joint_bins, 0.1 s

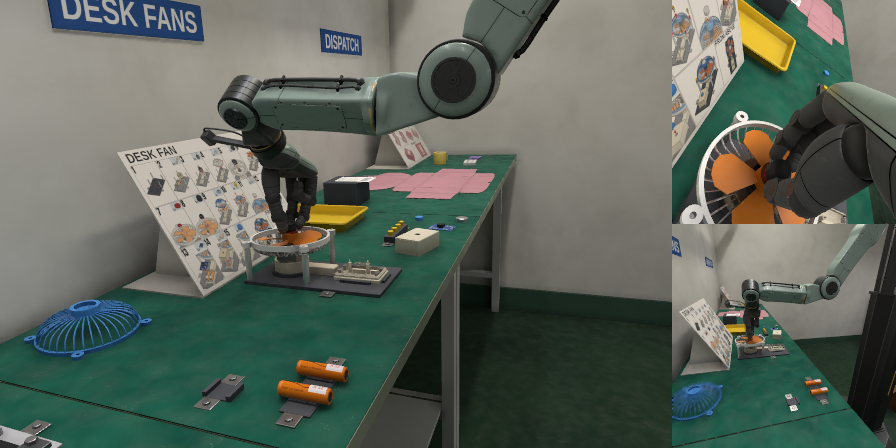R joints 0 28 66 -37 -97 95, 651 -121 910, 1 0 -100, -14 -99 0, 19, tips 19 36 149, 31 75 150, 8 74 150, -13 51 67. Torso joints 782. Base. Camera 180 750 1156, 38 -89 -25, -92 -38 -6

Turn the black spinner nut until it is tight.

129 137 112 134 121 152 9 128 128 128 128 128 128 128 128 128 128 128 128 128 128 128 128
